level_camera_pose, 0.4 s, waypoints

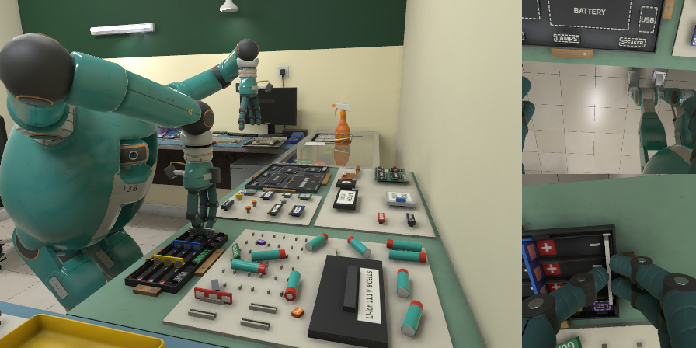R -134 297 751, 0 100 0, 31 0 95, 0, tips 0 -9 146, 12 8 147, -12 8 147. L -42 123 1237, 0 100 0, -29 0 -96, 126, tips 0 75 145, 12 -74 147, -12 -74 147. Base. Camera 327, 0 24 97, 100 2 0
R467574438500600500531500595000t500500500i500500500m500500500 L489531559500600500471500404126t500500500i500500500m500500500 B500500500

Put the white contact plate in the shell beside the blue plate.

R467574438500600500531500595017t500490500i500510500m500509500
